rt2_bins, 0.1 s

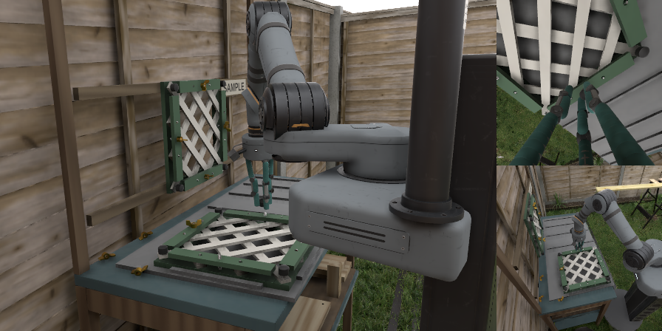R 475 -223 105, 1 -10 -99, 93 37 -3, 27. Base. Camera -196 720 476, 60 -77 -22, -79 -61 -1

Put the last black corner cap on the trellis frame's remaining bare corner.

0 124 125 128 127 131 142 213 128 128 128
